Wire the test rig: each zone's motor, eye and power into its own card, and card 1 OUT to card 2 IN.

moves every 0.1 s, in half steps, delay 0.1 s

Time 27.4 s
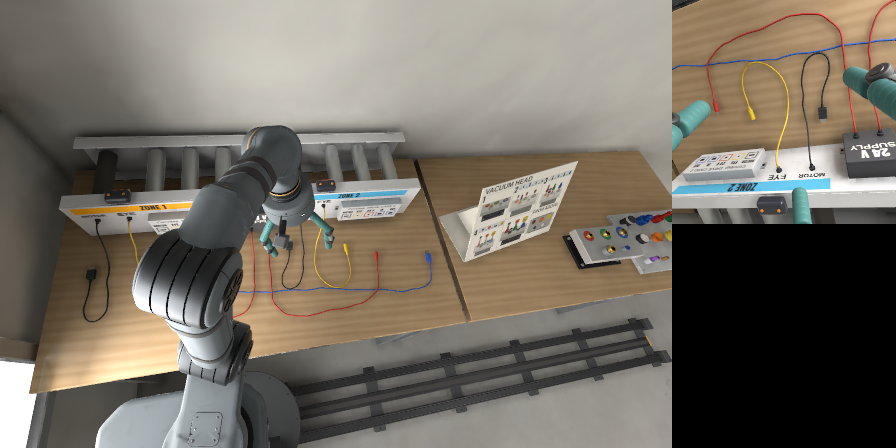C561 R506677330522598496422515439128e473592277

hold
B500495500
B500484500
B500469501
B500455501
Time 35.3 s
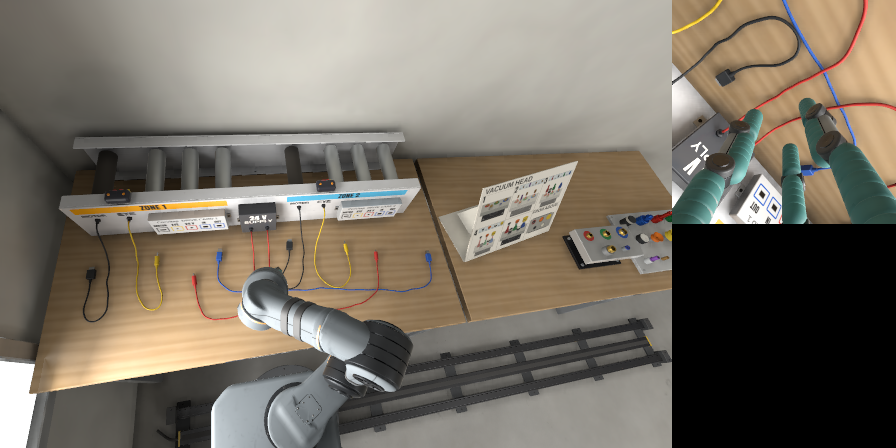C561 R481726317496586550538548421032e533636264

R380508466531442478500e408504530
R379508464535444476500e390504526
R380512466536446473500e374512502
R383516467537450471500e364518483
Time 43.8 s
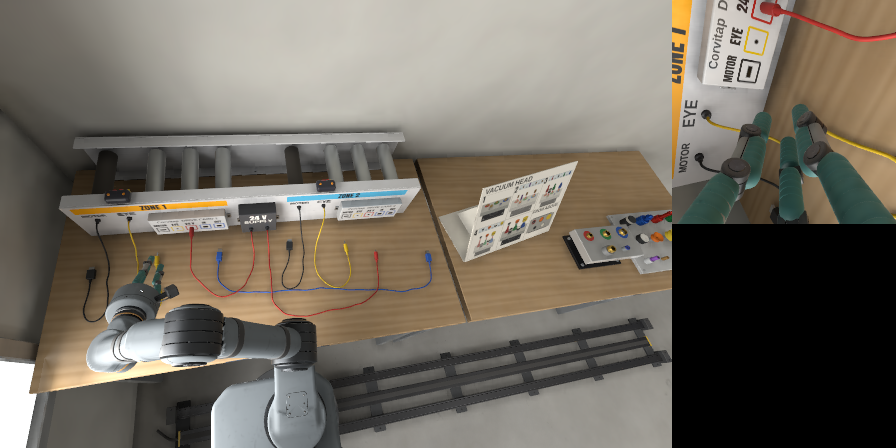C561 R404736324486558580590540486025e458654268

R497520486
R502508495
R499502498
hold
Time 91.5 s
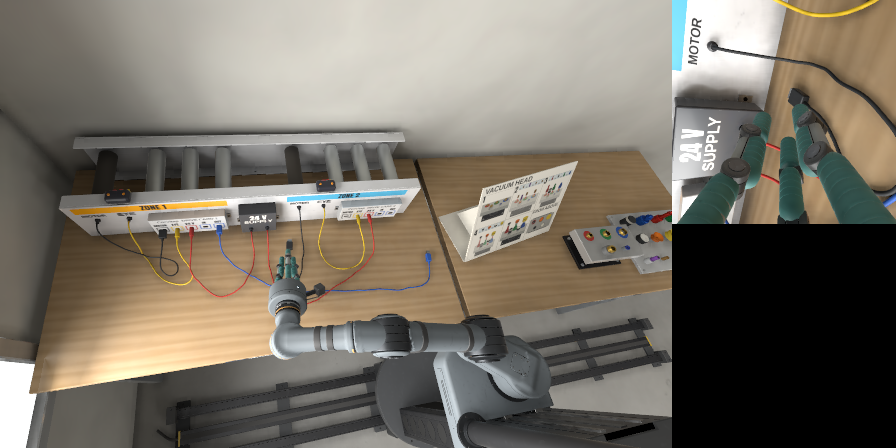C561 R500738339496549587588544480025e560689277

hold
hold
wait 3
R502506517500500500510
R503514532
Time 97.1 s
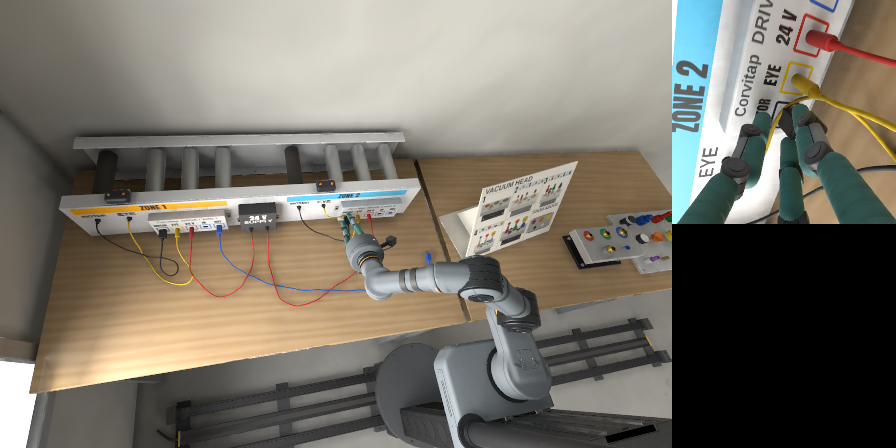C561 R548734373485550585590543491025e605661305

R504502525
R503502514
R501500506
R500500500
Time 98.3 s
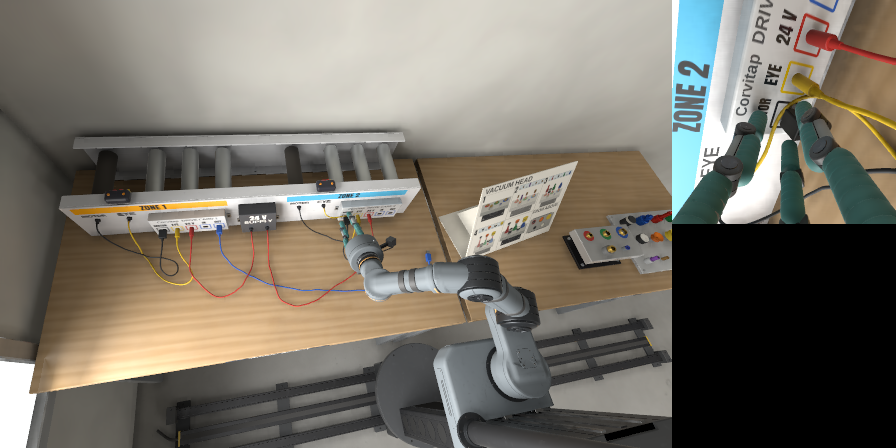C561 R548734373485549586589544491034e605662304

R499498494
R503490479
R512482461
R528474444e532478471
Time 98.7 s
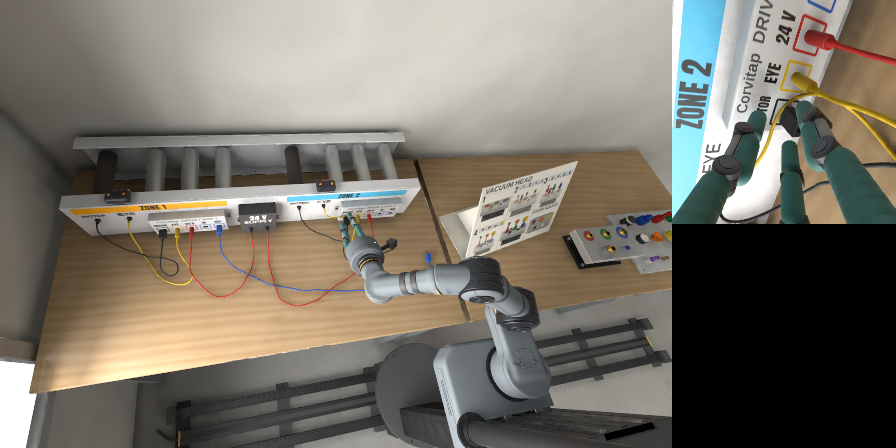C561 R549732368485549586589544491034e606660302

R550474435
R578484441500504500500
R596496450497506499500
R605506459497508499500
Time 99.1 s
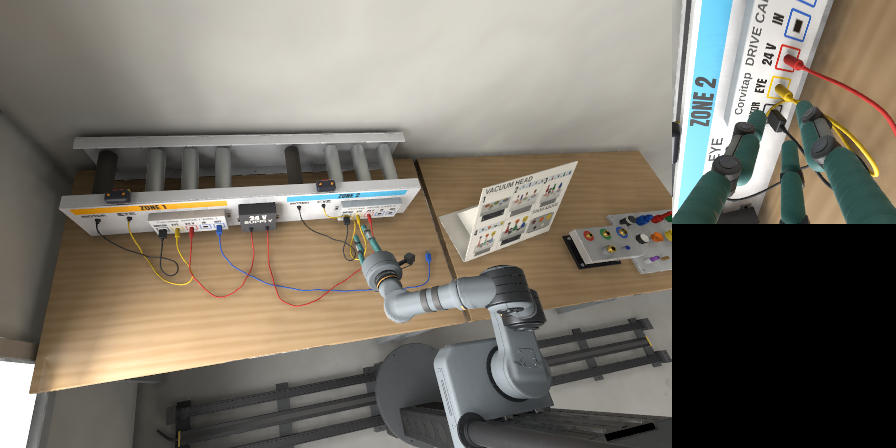C561 R564729356486549586589544490034e618653295

R608510466497510499500
R609510468496510497500
R611510467495512498500
R610512465495512498500
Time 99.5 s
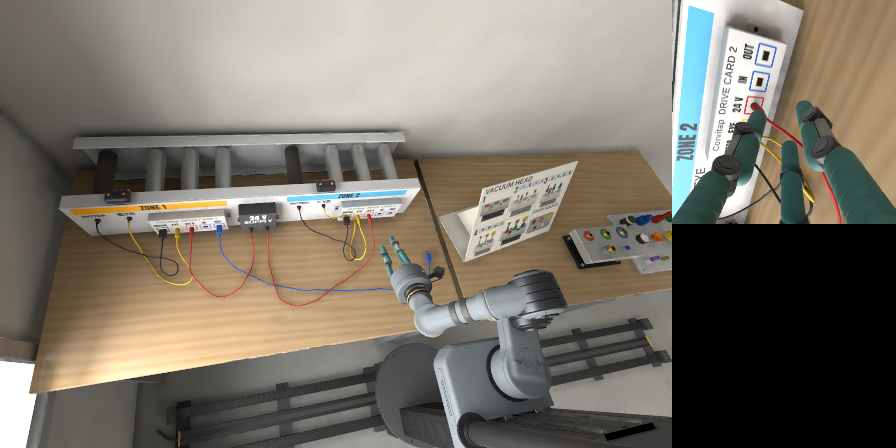C561 R587730348491551586589544484034e630647292

R610512465495512498500
R608512466496512497500
R607514467497512499500
R594522464496512500500
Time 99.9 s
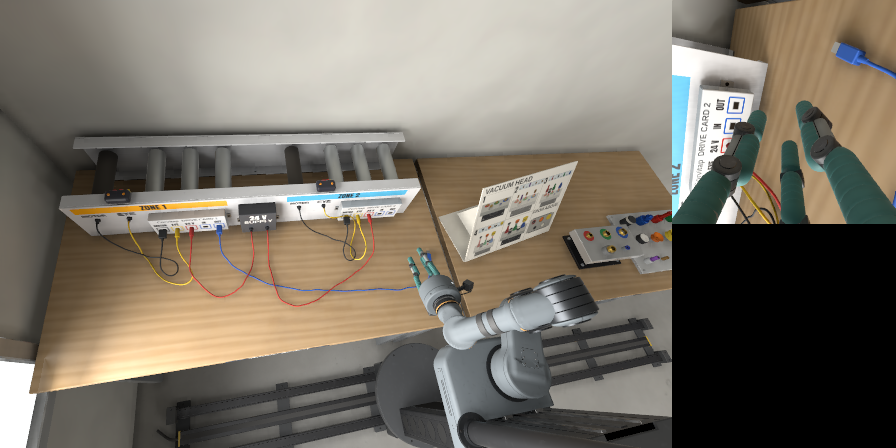C561 R609733341497552585587543477034e641643288

R575528467495510498500
R543530474496510497500
R519526484496508497500
R505516493
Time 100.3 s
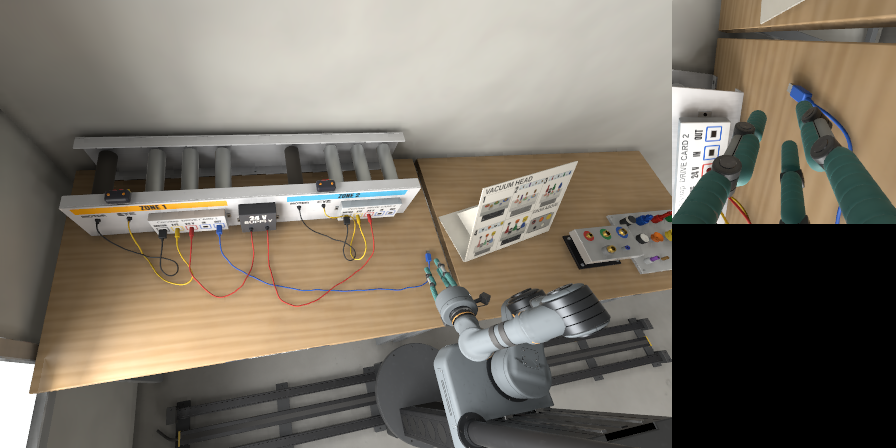C561 R620738336501554584586542472034e641644283

R504506498
hold
hold
R503506514500500500495
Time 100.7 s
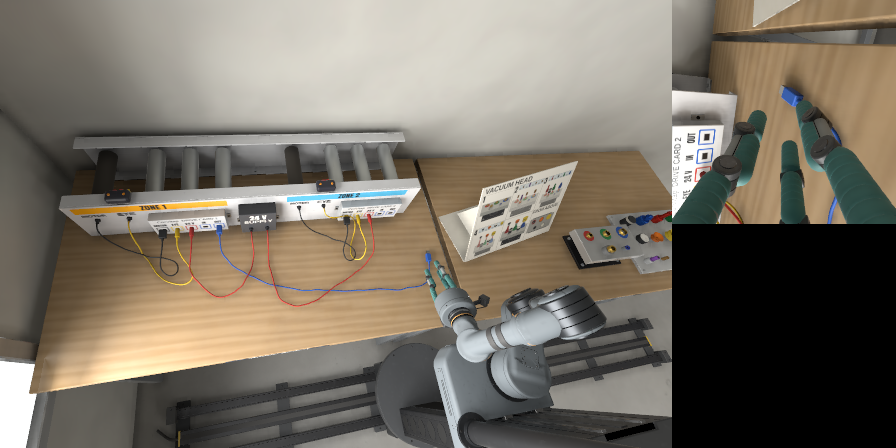C561 R620739336502554584586542470034e641645283

R506512530
R509520545e501508520
R510524551e503516523
R510526542e500520518
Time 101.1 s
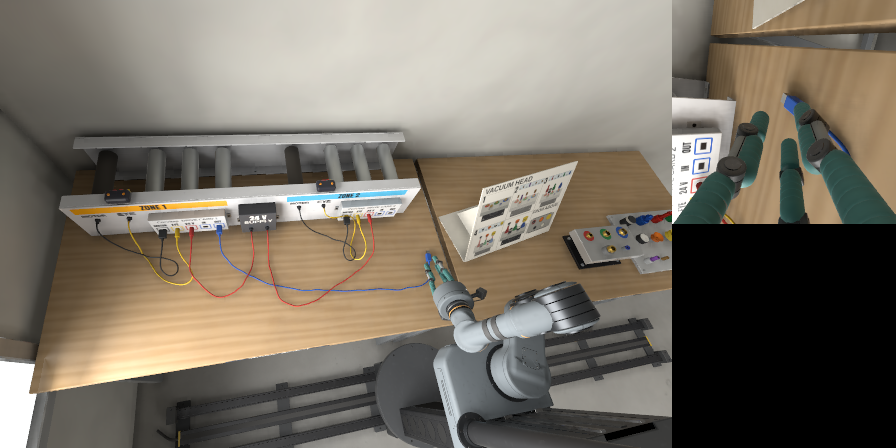C561 R622743344503554584586541470029e640647287

R505528529
R501524515
R501518506
hold
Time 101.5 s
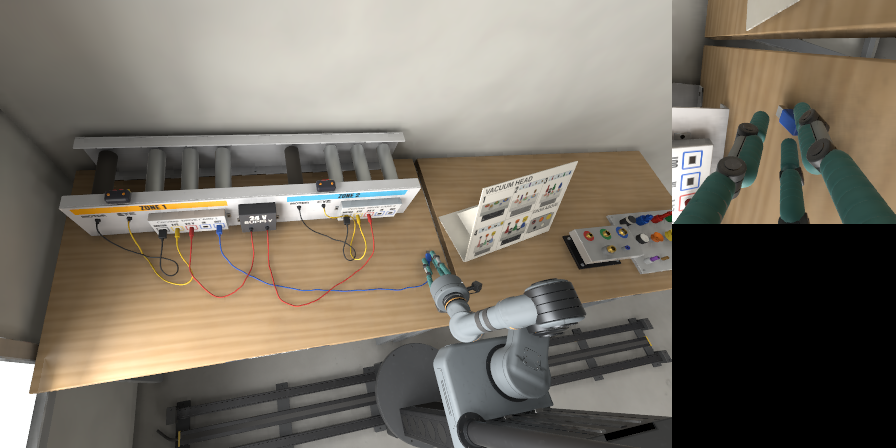C561 R623748348503554584586542470029e637651289

hold
R500502500
hold
R500502500500500500471
hold
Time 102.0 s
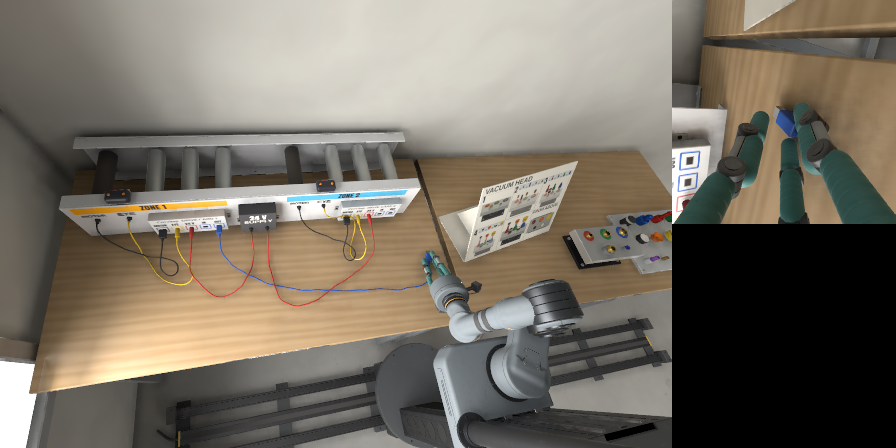C561 R623748348503554584586542470027e637651289

hold
hold
hold
hold
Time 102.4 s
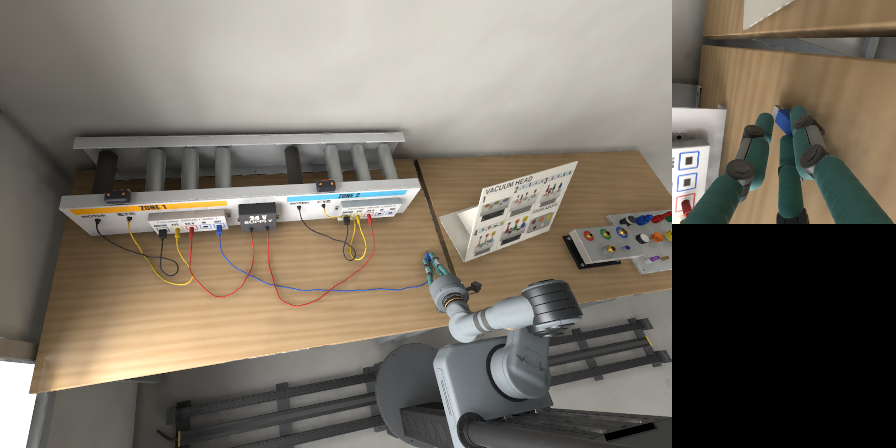C561 R623748348503554584586542470019e637651289

hold
hold
R500496500
R498486501
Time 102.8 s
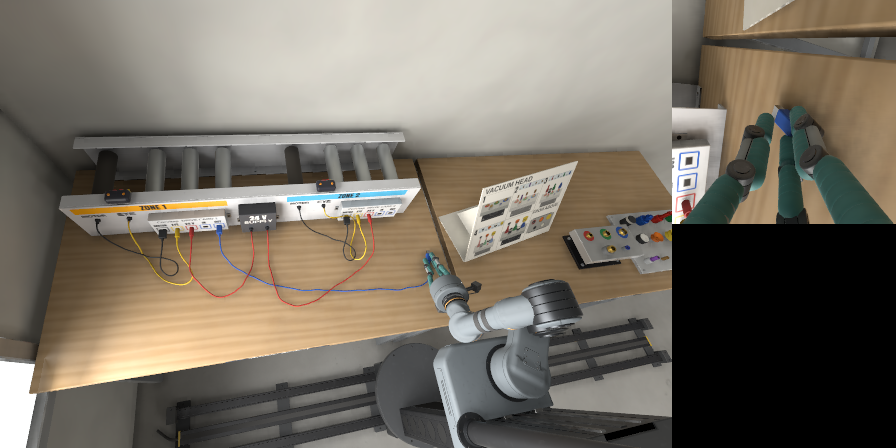C561 R623748348502554584586542470019e637651289

R496474502
R480462505
R460454509500498500500
R436462514500494500500
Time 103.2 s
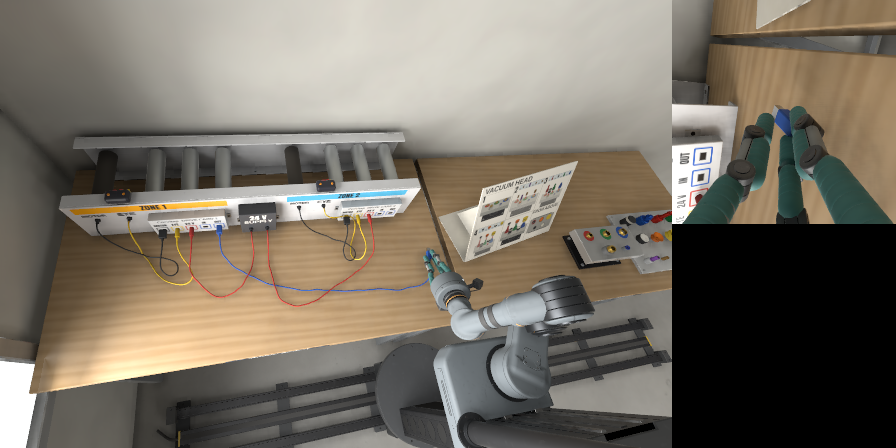C561 R618741349502555583586541470019e642646291

R414472520503490501500
R402482524503488501500
R399488526503488501500
R401492529501488502500
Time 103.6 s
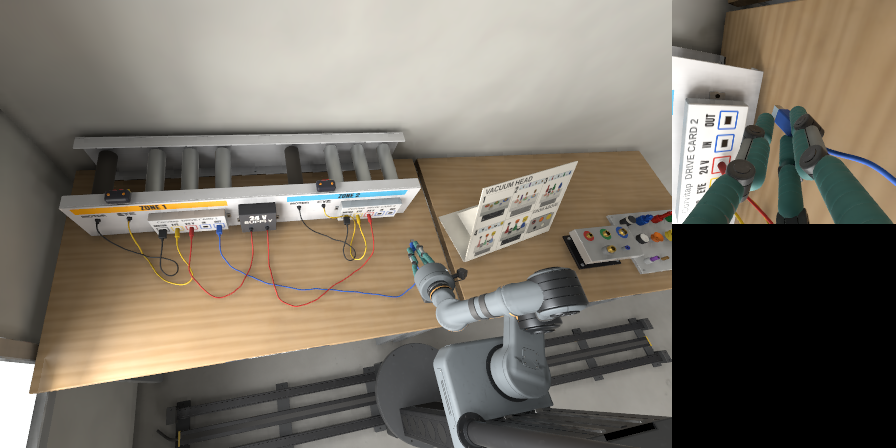C561 R599736354497555584588541477019e635647295

R406494536501486502500
R421494548501486502500
R439496557501486502500
R461498557501488502500
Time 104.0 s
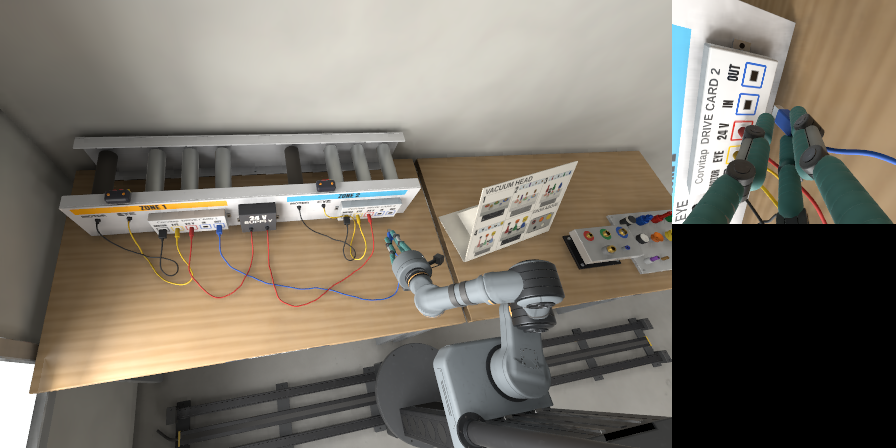C561 R582735363489555583590541484019e629650300

R478500551500492500500
R487500538
R493500526
R497500513
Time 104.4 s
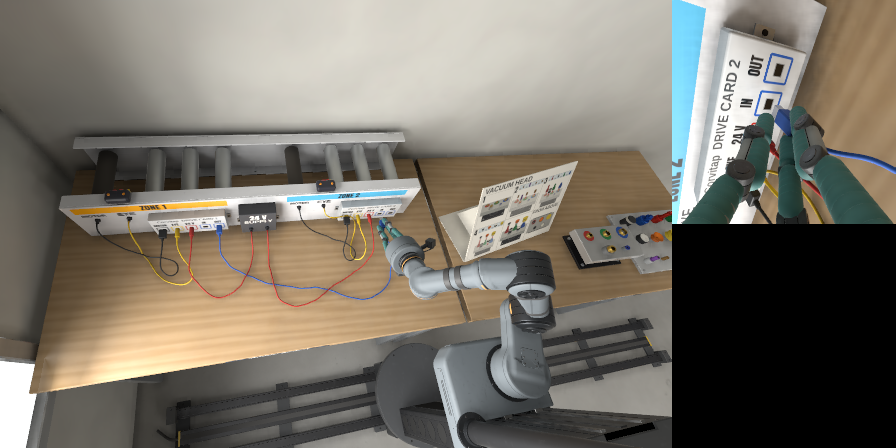C561 R578735372487555582590541487019e628651305

hold
hold
hold
R500500504500496500500
R500500509500494500500
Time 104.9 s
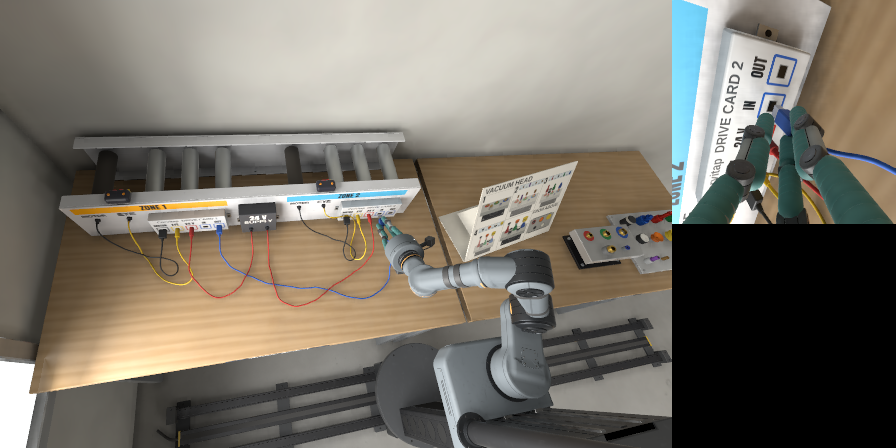C561 R578735373486555582590541488019e629651305

R499498512
R499498512
R496500515
R497500517
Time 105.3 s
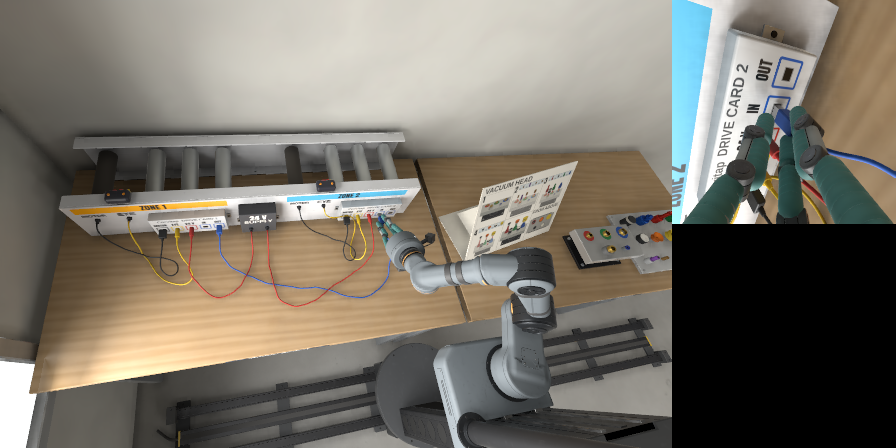C561 R578735375484555582590541489019e629651307

R499502521503498501500
R500502527
R502502530
R502502535
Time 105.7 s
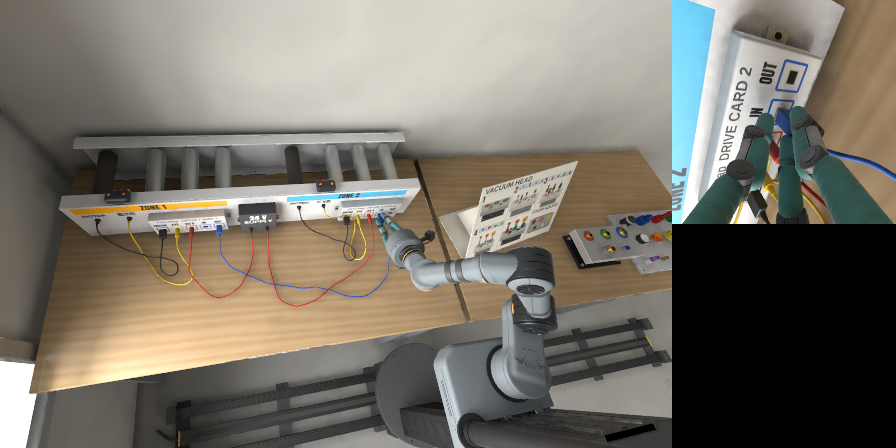C561 R578735377483555582591541491019e630651308

R502504535
R504502530
R502502521
R500500513
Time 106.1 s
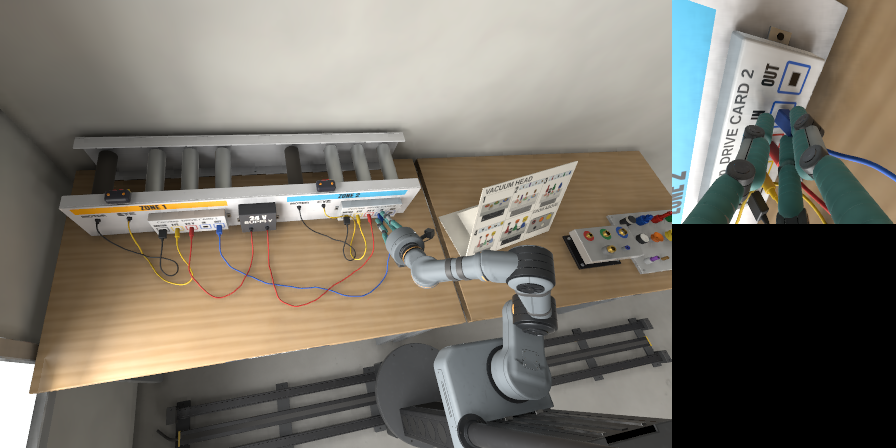C561 R578735378483556581591541491019e630651308

R499500507
R499500503503502501500
R498500501
hold
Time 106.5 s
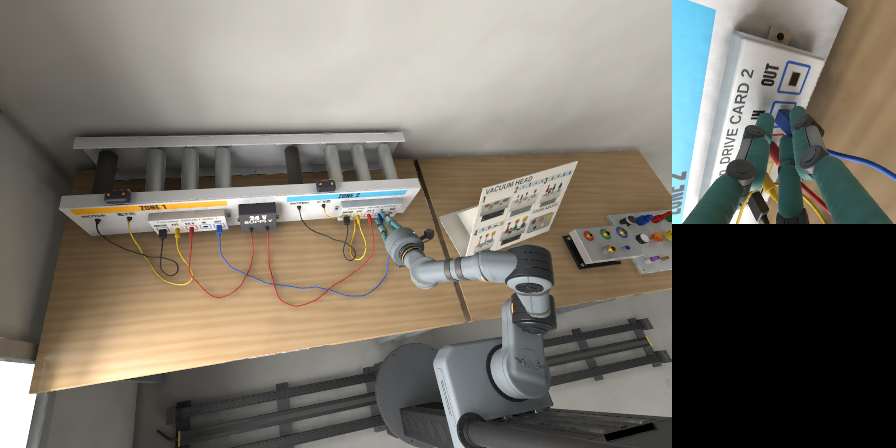C561 R577735378484555582591541490019e629652308

hold
hold
R500498500500500500519
hold
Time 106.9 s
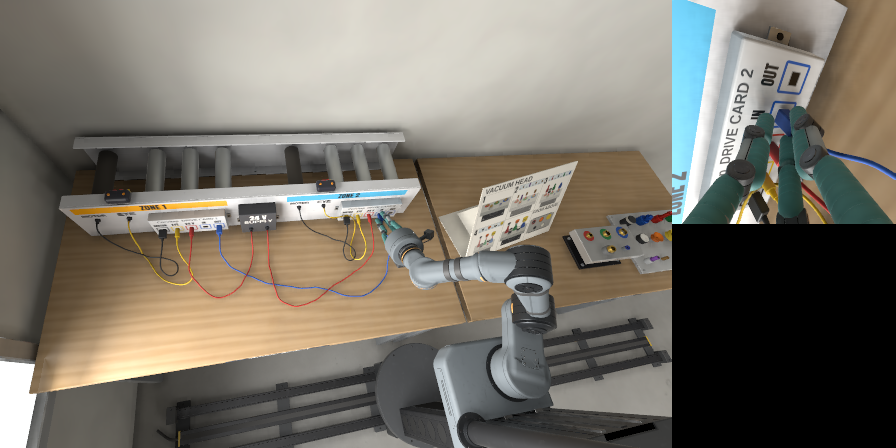C561 R577735378484555582590541490020e629652308

hold
hold
hold
hold
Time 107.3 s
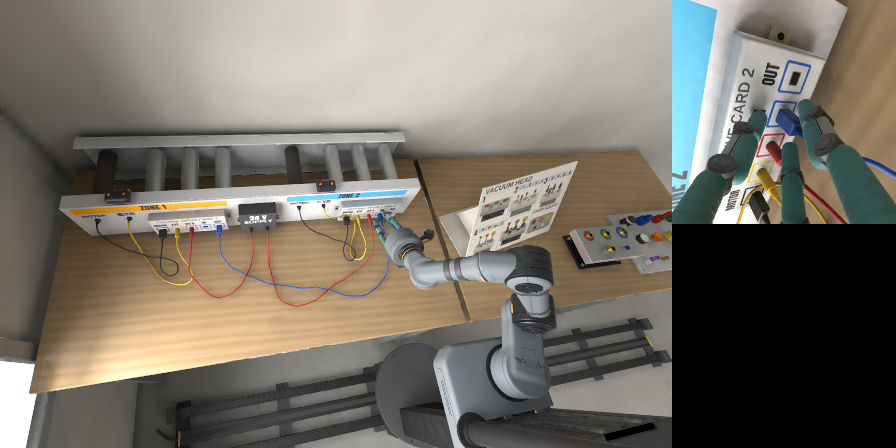C561 R577735377484555582590541490038e629652308

R499500498
R502492490
R505482475
R509470455
R511458441
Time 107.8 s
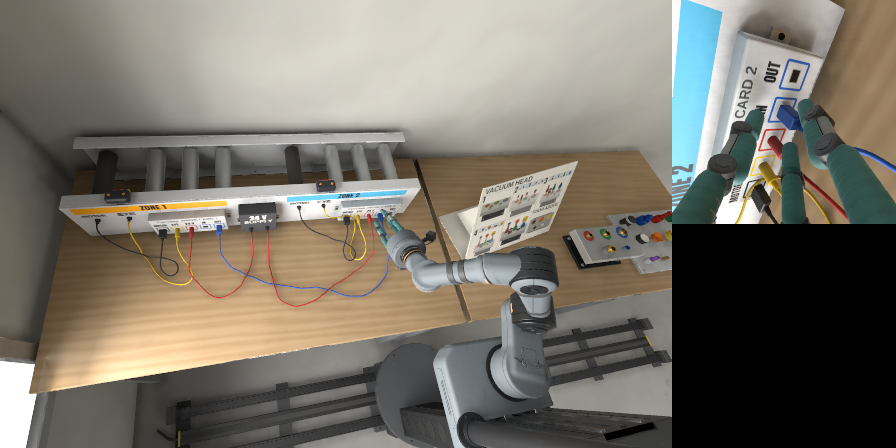C561 R578731372483555582590542491038e632649305

R512444434
R512436429
R512438434
R509446446
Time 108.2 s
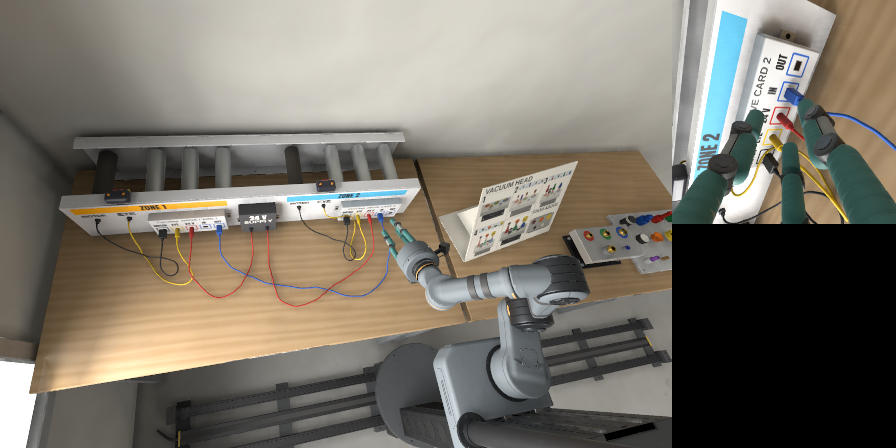C561 R581718358483554582590542491038e640642298

R505460462
R504474476
R501488488500502500500
hold
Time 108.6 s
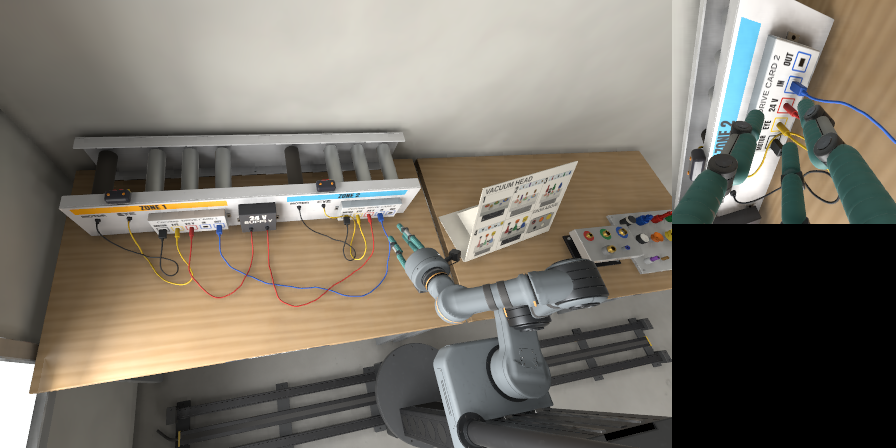C561 R582712352483555582590542490038e644640296

hold
hold
R485506505502500499497
R464516509503500501500
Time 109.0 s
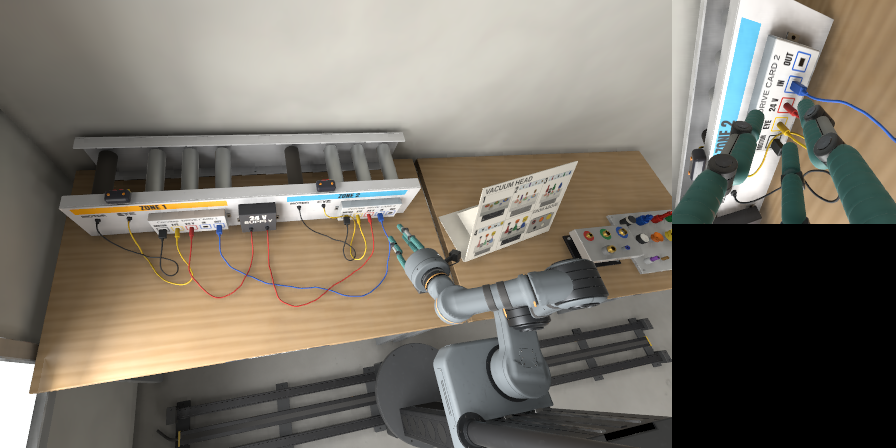C561 R581712352484554582590542490038e642640296

R440528514503502501500
R424536518504502500500e422540501
R415542518505502502500
R414544520505500502500
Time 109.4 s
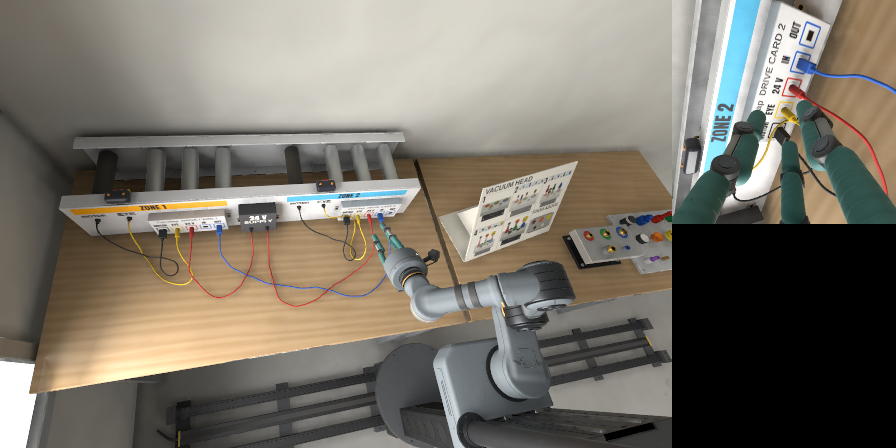C561 R566720356486552584590542489035e625648296

R417542526505500502500
R427542532
R447540542504498503500
R466536548504498503500
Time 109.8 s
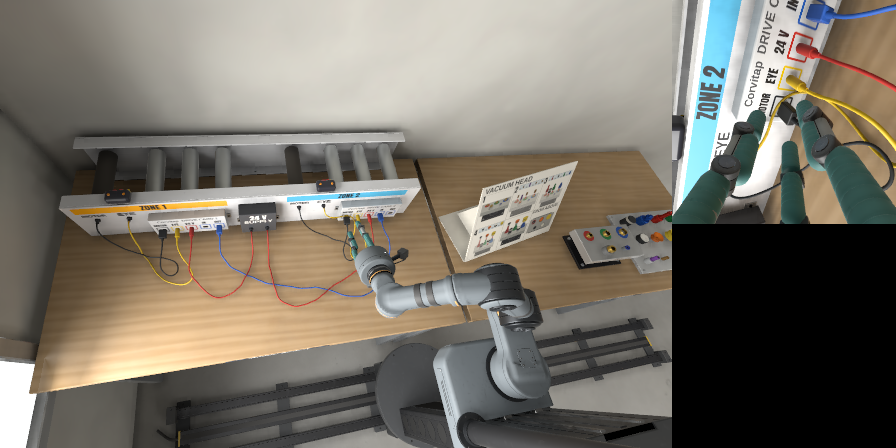C561 R551729363486549586590543490035e609658299

R483528546
R490522538
R495514530
R497510521
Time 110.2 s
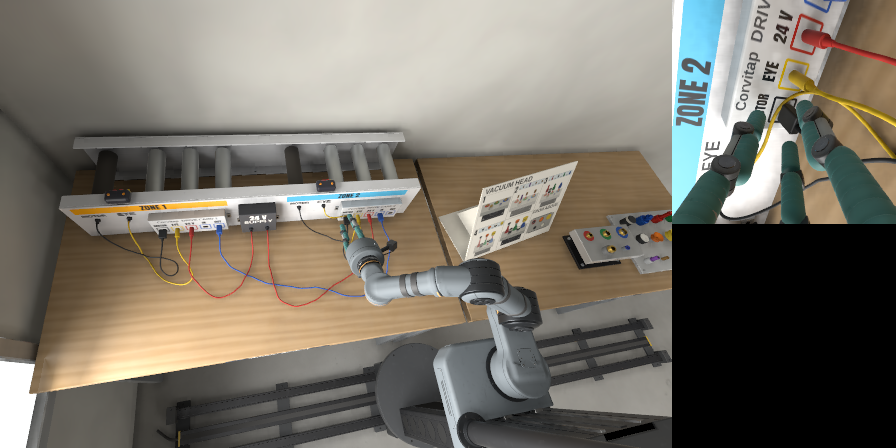C561 R548734371486549586589544490035e606663303

hold
hold
hold
hold
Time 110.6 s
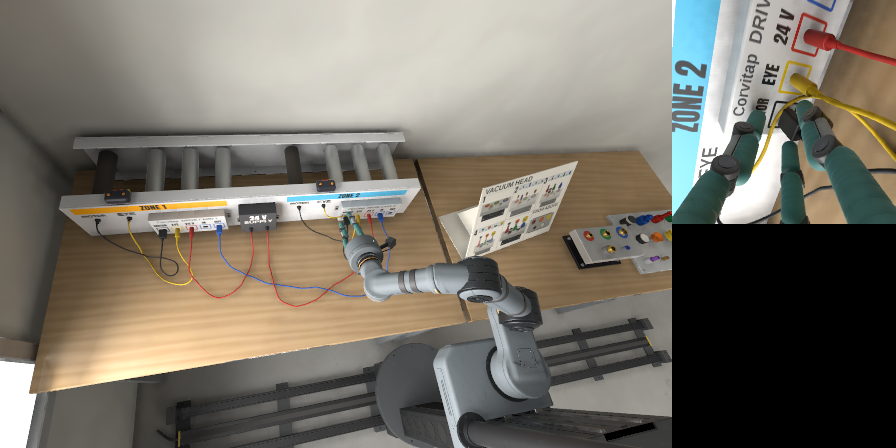C561 R548735372485549586589544491035e606663304

R500500500500500500465
hold
hold
hold
hold
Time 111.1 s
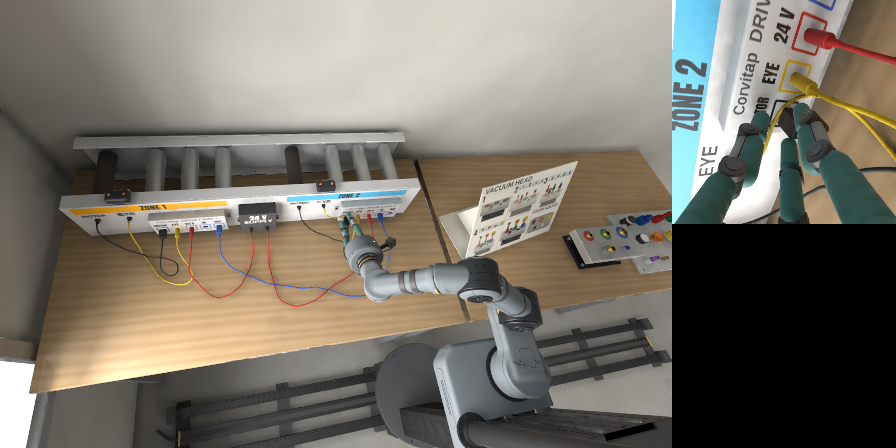C561 R548735372485549586589544491026e606663304

hold
hold
hold
hold
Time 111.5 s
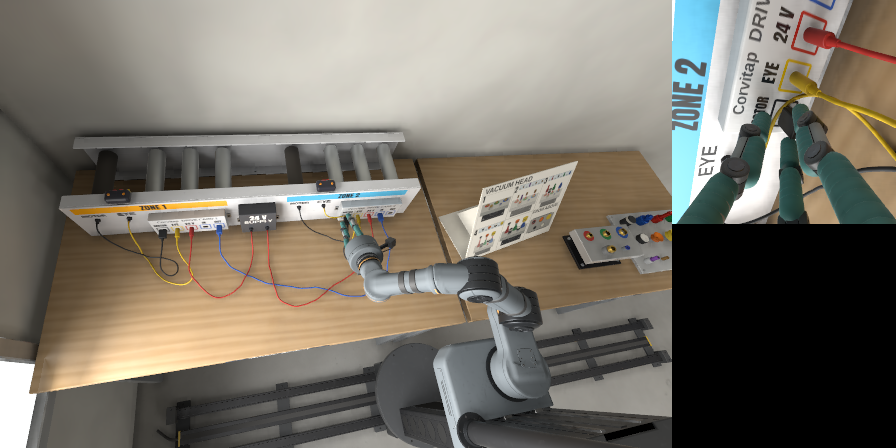C561 R548735372485549586589544491025e606663304

R502500499
R503500496
R504500489
R505498484
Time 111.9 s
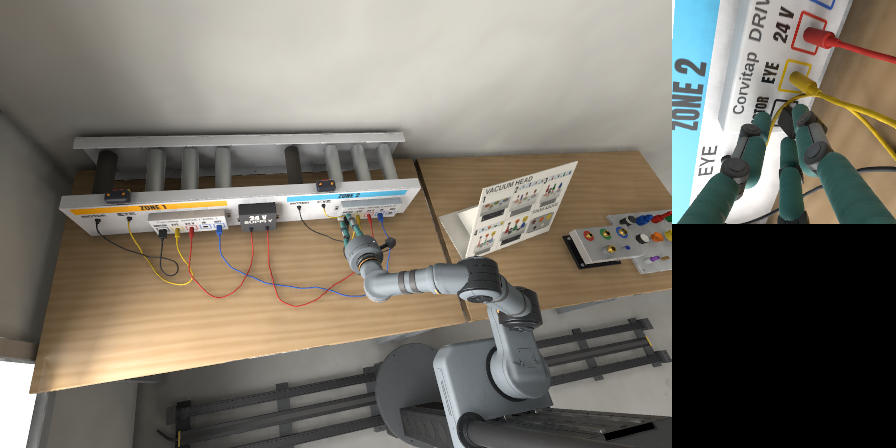C561 R548735372485548586589544491025e606663304

R505498478
R505498470
R505498469
R501498479
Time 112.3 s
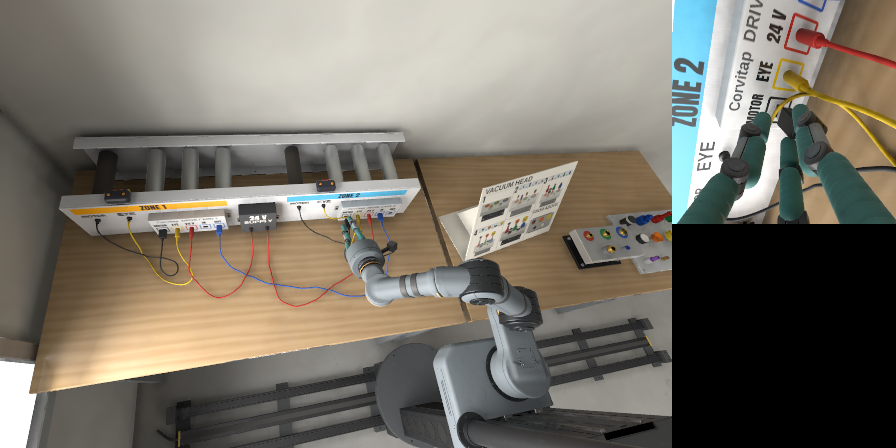C561 R549734367485548586589544491025e606662302

R501504493
R502502495
R500500496
hold
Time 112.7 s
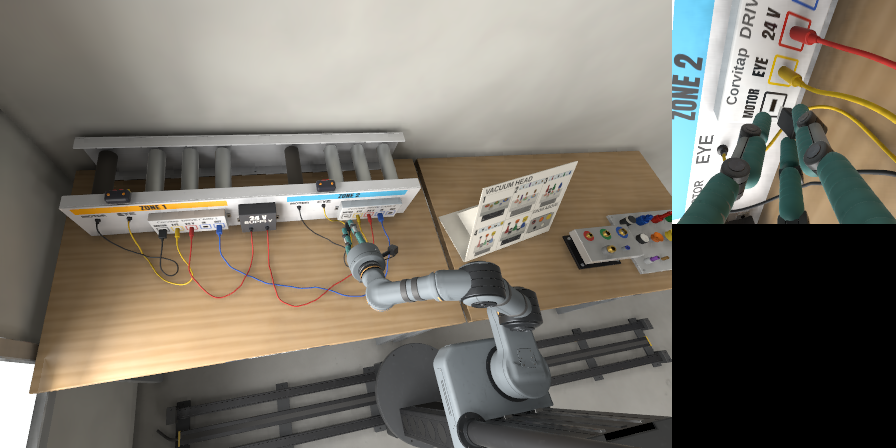C561 R549735366485549586589544491025e606662301

hold
hold
R498498514497500499500
R495498527496498496500
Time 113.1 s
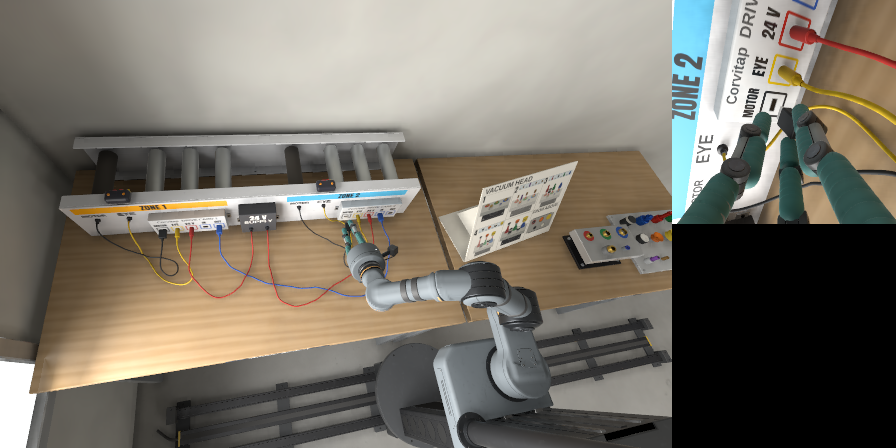C561 R549735367485549586590543490025e606662302

R496500529496498497500
R497500517
R498498510
R499500512
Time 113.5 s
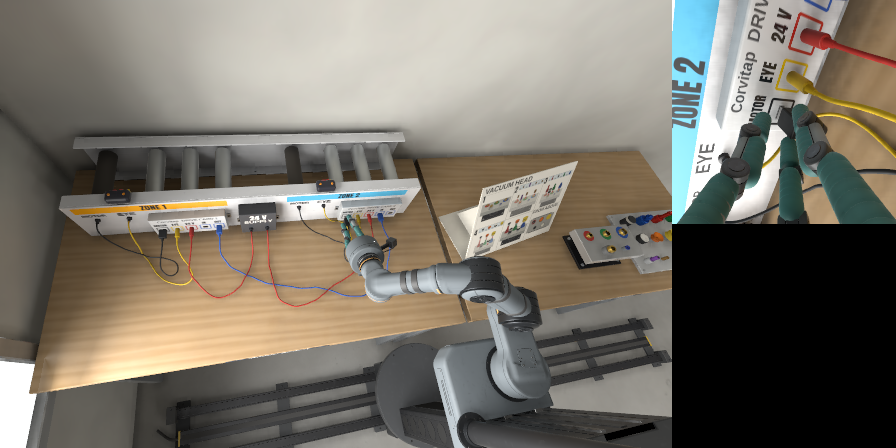C561 R548735371485551585590542490025e606662304

R500500518
R502500526
R504502534
R506502539
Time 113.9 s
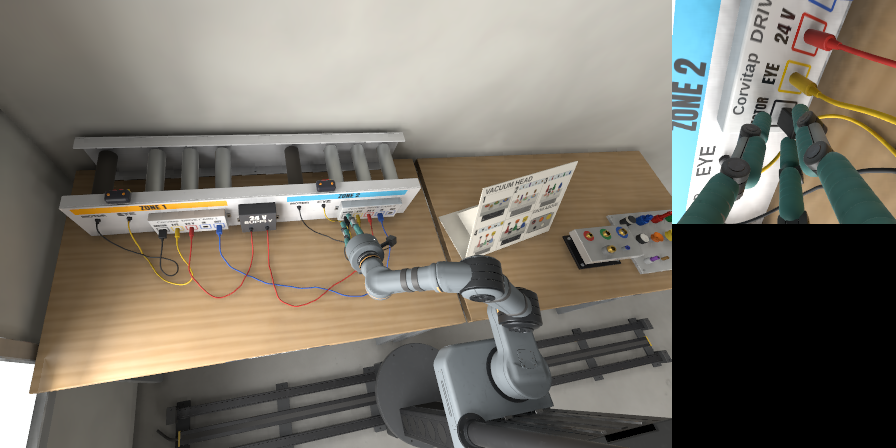C561 R548735373485552584590542491025e607662305

R506502535
hold
R504504525
R503502514
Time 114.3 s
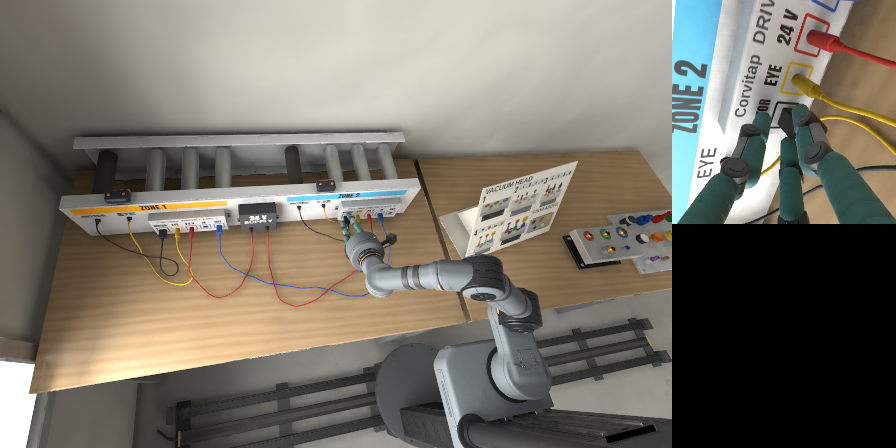C561 R548734373484552584590542491025e607662306

R501502506
R500502500
hold
R500500500
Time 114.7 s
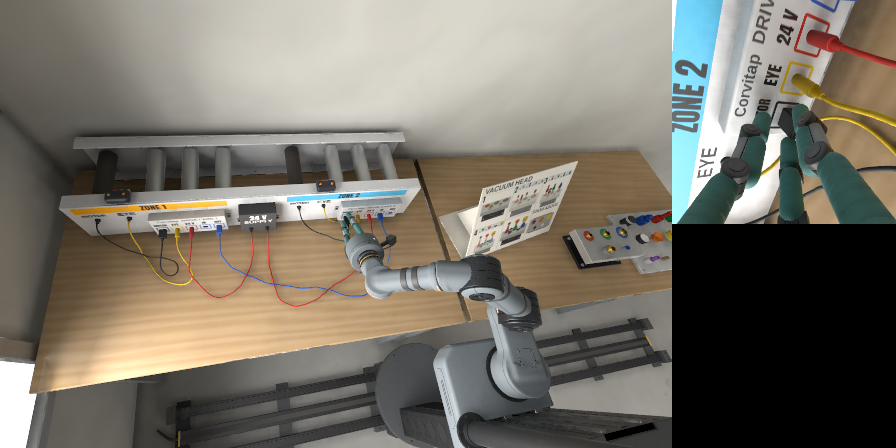C561 R548735373485551585590542491025e606662305

hold
hold
R502500499500500500513
hold
hold
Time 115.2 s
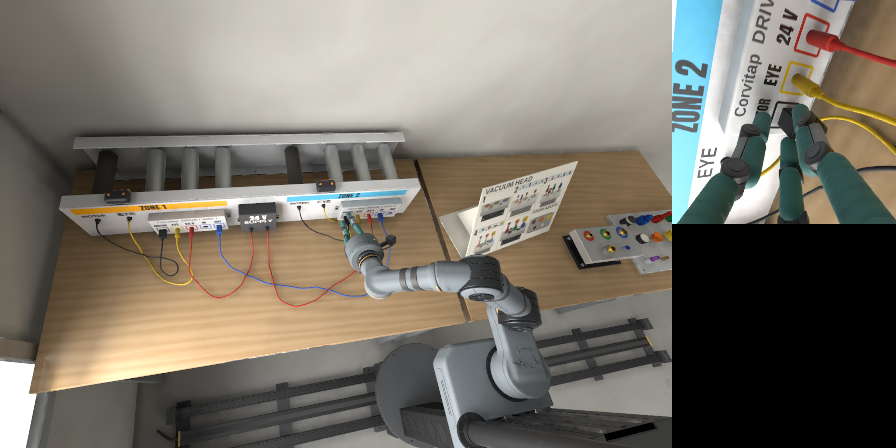C561 R548735373485551585590542491028e606662305

hold
hold
hold
R499496494
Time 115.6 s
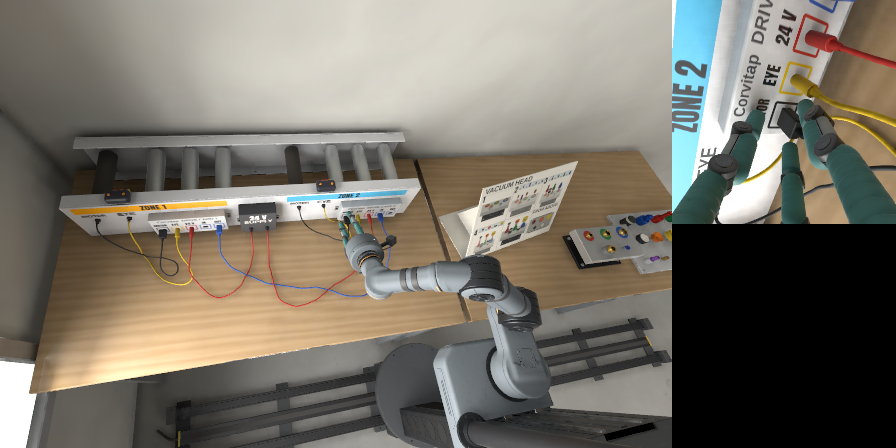C561 R548735372485551585590542491038e606662305

R502488481
R505478464
R507464447
R510452435
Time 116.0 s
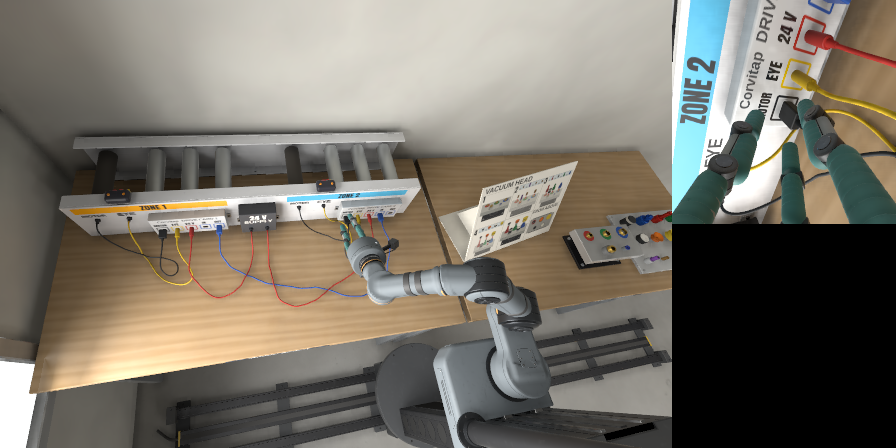C561 R549730366485551585590542491038e609658301

R513440427
R513438431
R510442439
R506452454
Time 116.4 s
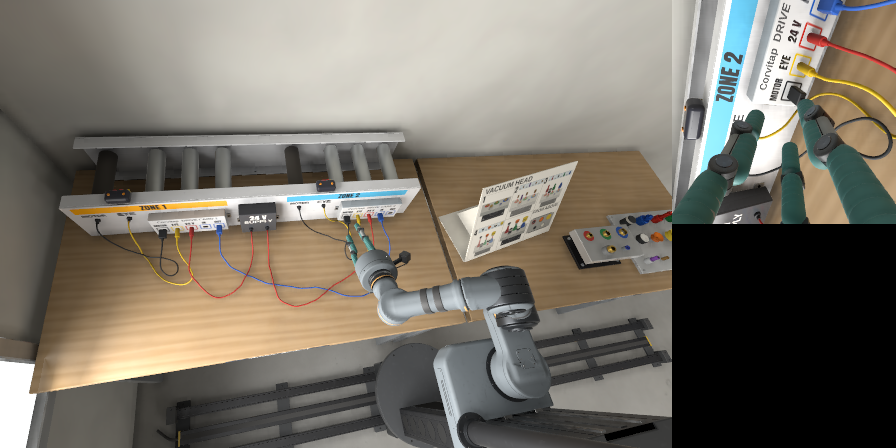C561 R551717351484551585590542491038e614651294

R505466469
R503480483
R502492495500502500500
hold
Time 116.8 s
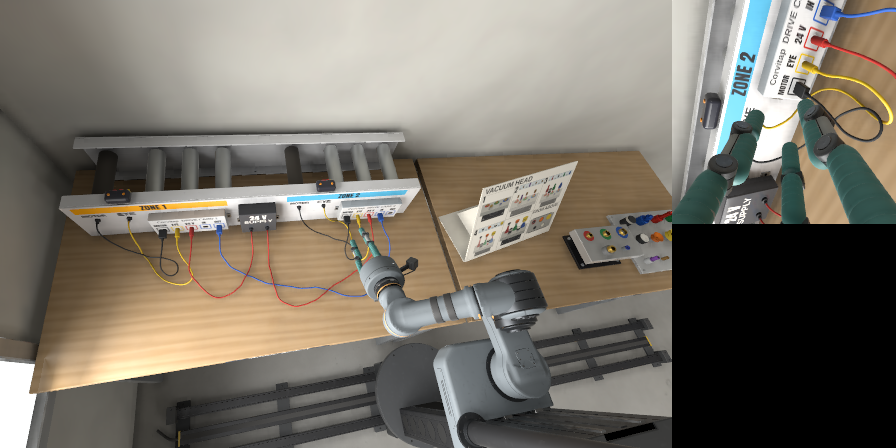C561 R552712347485551585590542491038e616648292

hold
hold
hold
hold
